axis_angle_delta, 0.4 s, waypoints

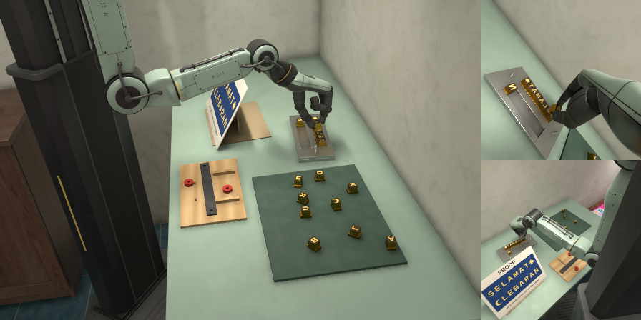R 419 341 89, 19 -3 -98, 64 76 10, 5, tips 19 40 148, 21 73 150, 8 54 76, -14 51 68. Base. Camera 847 -740 757, -45 70 -56, 87 49 -8

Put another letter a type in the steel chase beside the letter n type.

position: -3.8 3.1 0.0; rotation: 0.05 -0.04 -1.00 16.2; gripper: 0.0; thumb: 0.1 0.9 -0.2; index: 0.1 -0.9 -0.2; middle: 0.0 -0.1 0.0; ring: 0.0 0.0 0.0
base: 0.0 0.0 0.0
